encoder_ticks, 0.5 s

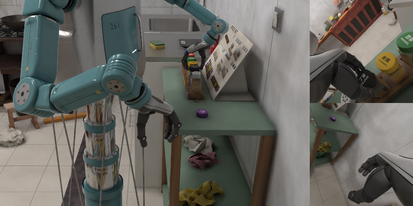R joints 17 34 4 103 65 -95 -47, 422 -309 213, 0 0 -100, 50 86 0, 54, tips 15 12 124, 21 81 126, 4 81 125. L joints -22 76 -4 94 93 -95 -150, 175 504 124, 0 1 -100, 89 47 1, 50, tips 15 -12 124, 21 -77 125, 4 -76 125. Torso joints 479. Base. Camera 806 -1019 680, -44 80 -41, 87 49 1
2246,2429,2093,3215,2792,971,1516,54,15,12,124,21,81,126,4,81,125,1798,2916,2002,3118,3102,965,338,50,15,-12,124,21,-77,125,4,-76,125,479,0,0,2048

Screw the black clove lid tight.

2246,2429,2093,3215,2792,971,1516,54,15,13,124,21,81,126,4,81,125,1512,2750,2397,3069,3266,1124,773,50,15,-14,124,21,-79,125,4,-79,125,479,0,0,2048
